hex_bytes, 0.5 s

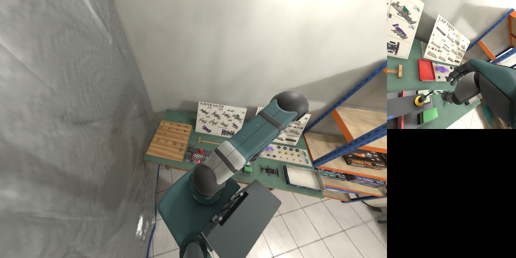R 410 829 392, 11 99 8, 82 -14 56, 28, tips 15 25 124, 24 68 125, 7 68 125. Base. Camera 1053, 0 81 59, 100 0 0

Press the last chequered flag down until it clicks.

81686D8FF800800800B41800800800800800800800800800800800800
